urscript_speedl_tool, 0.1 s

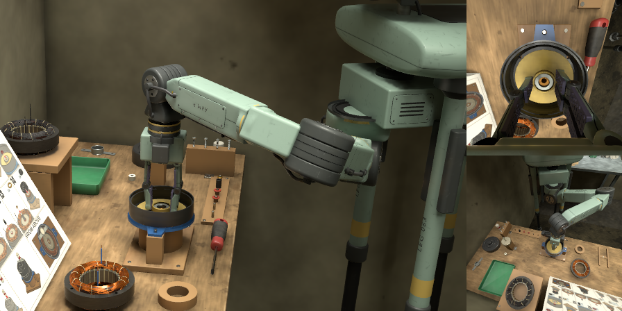R -104 658 1429, 0 100 0, 100 0 -6, 38. Base. Camera 768, 2 36 93, 100 -6 0

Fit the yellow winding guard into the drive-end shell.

speedl(in_tool([0.000, 0.000, 0.015, 0.00, 0.00, 0.00]), a=5)
rq_move(253)
set_base([0.000, 0.000, 0.00])
